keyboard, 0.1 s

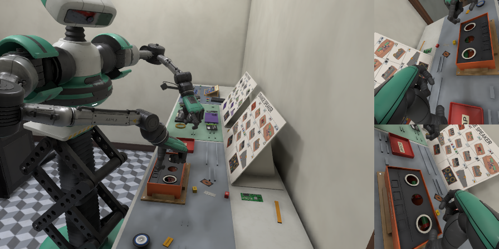R -30 442 719, 0 100 0, 76 -1 64, 30, tips 16 16 107, 16 78 107, 6 43 72, -10 40 61, -22 39 57. L 34 417 1010, 0 100 0, -51 0 86, 30, tips 16 -16 107, 16 -78 108, 7 -43 74, -10 -40 66, -22 -39 60. Base. Camera 1347, 2 37 93, 100 -5 0

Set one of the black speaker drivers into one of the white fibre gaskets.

R> x1 ring 0 0 1
